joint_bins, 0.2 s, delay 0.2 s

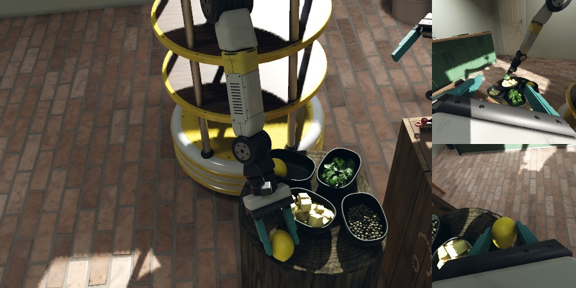R joints -16 107 -16 49 150 12 33, 774 42 38, 56 21 -80, 35 -94 0, 61. L joints 73 68 7 93 55 71 -7, 450 417 326, 63 -72 -28, -77 -53 -36, 110. Camera 1503 -48 1166, -70 -4 -72, 3 100 -9

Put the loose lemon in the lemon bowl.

116 111 118 160 141 143 127 118 128 128 128 128 128 128 128 255
